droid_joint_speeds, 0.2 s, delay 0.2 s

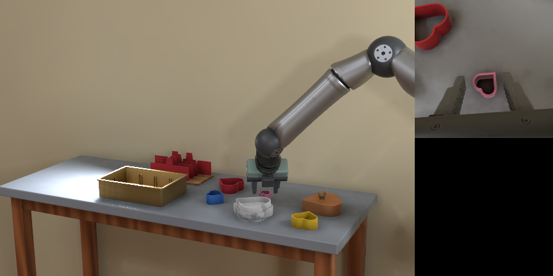R joints 13 52 21 86 -76 52 -64, 695 -125 40, 29 -57 -77, -89 -45 1, 50. Torso joints 483. Camera 31 1522 615, 45 -86 -23, -89 -45 -1

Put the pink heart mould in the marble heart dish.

[0.00, 0.00, 0.00, 0.00, 0.00, 0.00, 0.00, 0.55, 0.000]
